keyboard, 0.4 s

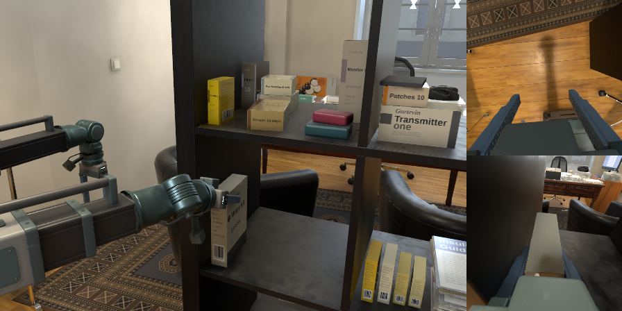R -14 393 879, 35 39 85, 93 0 -37, 41. L -430 539 1152, 0 100 0, 88 0 -48, 80. Camera 1308, 0 31 95, 100 0 0

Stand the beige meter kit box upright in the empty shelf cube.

R> z15
